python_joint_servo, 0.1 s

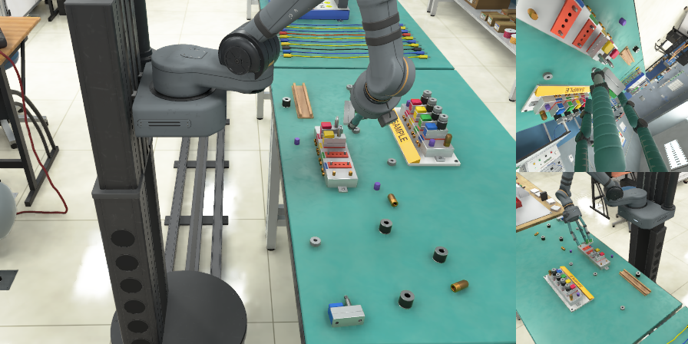R joints 19 9 33 127 35 67 5, 491 25 147, 7 73 -68, -99 11 3, 67. Torso joints 807. Base. Camera 165 -1079 759, 5 81 -58, 100 -5 3
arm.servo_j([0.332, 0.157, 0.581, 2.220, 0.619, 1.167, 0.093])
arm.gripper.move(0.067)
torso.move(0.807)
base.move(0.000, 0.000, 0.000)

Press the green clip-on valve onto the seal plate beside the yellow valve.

arm.servo_j([0.406, 0.138, 0.676, 2.193, 0.587, 1.279, -0.401])
arm.gripper.move(0.063)
